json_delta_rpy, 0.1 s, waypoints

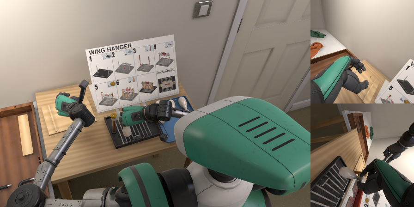R 494 91 128, 66 2 -75, -2 100 1, 6, tips 16 32 124, 15 63 126, 6 44 69, -10 41 61, -21 40 55. L 596 283 215, 66 -38 -64, -49 -87 1, 29, tips 15 -24 124, 24 -69 125, 6 -69 125, -10 -40 66, -22 -40 60. Base. Camera -262 342 1166, 58 -29 -76, -36 -93 8

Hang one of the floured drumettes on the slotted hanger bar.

{"right": {"position": {"x": 1.4, "y": -1.6, "z": -1.9}, "rotation": {"roll": -0.2, "pitch": -0.3, "yaw": 0.0}, "grip": 0.11, "thumb": {"thumb_x": 0.8, "thumb_y": -3.7, "thumb_z": 0.0}, "index": {"index_x": -0.1, "index_y": 2.6, "index_z": -0.7}, "middle": {"middle_x": -0.2, "middle_y": 0.1, "middle_z": 0.1}, "ring": {"ring_x": -0.2, "ring_y": 0.3, "ring_z": 0.0}, "little": {"little_x": -0.4, "little_y": 0.7, "little_z": -0.5}}, "left": {"position": {"x": 0.2, "y": -1.3, "z": -0.3}, "grip": 0.31, "thumb": {"thumb_x": -0.2, "thumb_y": 0.2, "thumb_z": 0.0}, "index": {"index_x": 0.5, "index_y": 0.1, "index_z": 0.0}, "middle": {"middle_x": 0.0, "middle_y": 0.1, "middle_z": 0.0}, "ring": {"ring_x": -0.1, "ring_y": -1.1, "ring_z": -1.5}, "little": {"little_x": 0.1, "little_y": 0.0, "little_z": 0.1}}, "base": {"forward": -0.3, "left": 0.0, "turn_left": 0.0}}
